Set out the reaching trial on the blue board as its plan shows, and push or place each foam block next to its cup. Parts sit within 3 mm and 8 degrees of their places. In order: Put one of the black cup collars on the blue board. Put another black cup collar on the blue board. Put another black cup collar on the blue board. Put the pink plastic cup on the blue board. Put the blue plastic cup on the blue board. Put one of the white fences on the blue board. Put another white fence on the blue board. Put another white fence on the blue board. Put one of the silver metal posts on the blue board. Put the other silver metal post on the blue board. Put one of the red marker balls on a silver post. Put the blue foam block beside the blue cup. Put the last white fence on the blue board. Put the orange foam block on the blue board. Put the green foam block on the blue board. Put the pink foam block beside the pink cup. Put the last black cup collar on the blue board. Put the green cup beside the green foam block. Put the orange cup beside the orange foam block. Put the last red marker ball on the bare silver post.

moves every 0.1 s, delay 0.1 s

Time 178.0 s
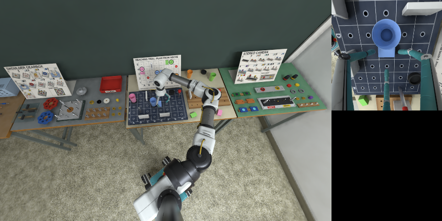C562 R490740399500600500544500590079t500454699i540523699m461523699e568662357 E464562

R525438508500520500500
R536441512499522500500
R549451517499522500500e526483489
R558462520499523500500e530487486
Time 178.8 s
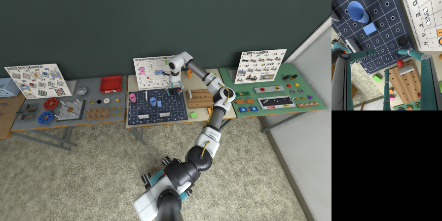C562 R518713410500600500580501560079t500454699i540523699m460523699e583653351 E464562

R570503525500523500500
R569508524501522500500
R565517522501522499500
R560525520501521499500
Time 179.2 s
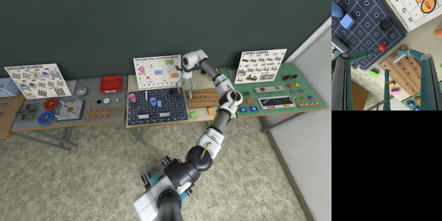C562 R540715418499600499593501538079t500454699i540523699m460523699e591653345 E464562

R548532516500519499500
R536536512500517499500
R522536507501514499500
R512532503501511500500
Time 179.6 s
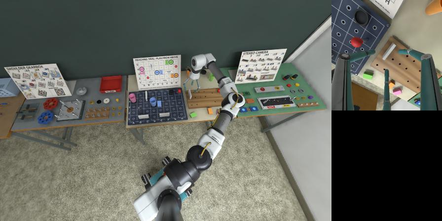C562 R556725423500600499598500518079t500454699i540523699m460523699e594654343 E464562

R505524500501507500500
R501516499
R500509498
hold
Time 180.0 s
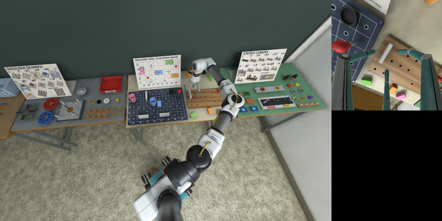C562 R558734424500600499600500509079t500454699i540523699m460523699e595656342 E464562

R499500498
hold
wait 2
R499501498t500503500i498498500m502498500
R499505498t500508500i493496500m507496500
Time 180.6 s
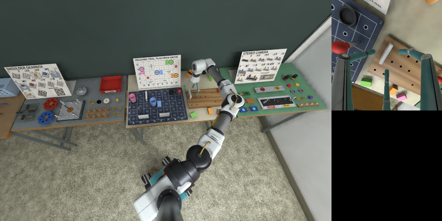C562 R558734424500600500600500509079t500454699i540523699m460523699e595657342 E464562

R499511499t500512500i490494500m510494500
R499517499t500512500i490494500m510494500
R499519499t500512500i490494500m510494500
R500518498t500511500i490494500m510494500
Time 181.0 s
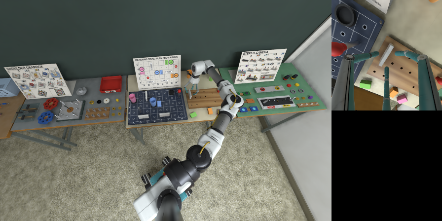C562 R557739424500600500600500510053t500468700i529517700m471516700e594658342 E464562

R500514498t500503499i496498499m504498499
R500509498t500507498i491495497m509495497
Rt500502500i497498500m502499500
Rt500503500i497498500m503498500
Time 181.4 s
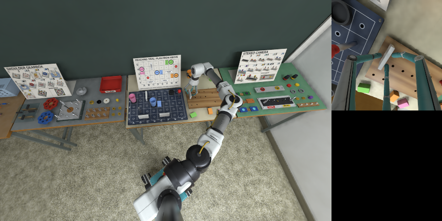C562 R557744424500600500600500510030t500478698i519511698m482511698e594659343 E464562

Rt500499501i502501502m498501502
R500499498t500502500i498499500m502499500
Rt500506499i492496498m508496498
Rt500499500i501500500m499500500
Rt500502501i499499501m501499501
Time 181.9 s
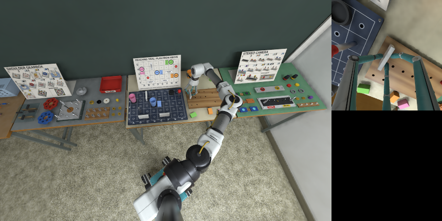C562 R557744424500600500600500509021t500482698i514508698m486508698e594659343 E464562

Rt500502501i499499502m501499502
hold
Rt500505500i496498500m504498500
Rt500507498i491495497m509495497
